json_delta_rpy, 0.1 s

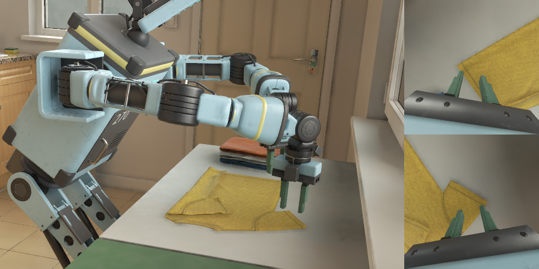R 657 -207 51, -1 0 -100, 97 -25 -1, 37. L 575 94 50, -1 0 -100, -69 -72 0, 37. Base. Camera 735 -1457 524, -25 94 -24, 96 27 6

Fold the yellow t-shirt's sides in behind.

{"right": {"rotation": {"roll": 0.0, "pitch": 0.0, "yaw": 0.3}}}
